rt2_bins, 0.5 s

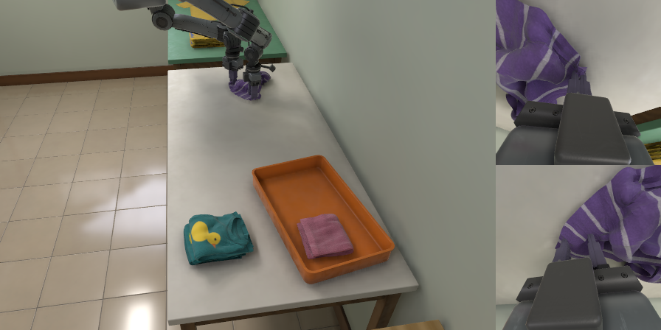R 451 -89 17, -1 0 -100, 15 99 0, 36. L 421 82 14, 1 0 -100, -47 88 0, 2. Base. Camera -240 -1597 933, 31 71 -63, 92 -40 0

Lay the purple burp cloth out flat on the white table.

0 128 128 124 126 127 128 166 128 128 128 128 128 128 241 128 128 128
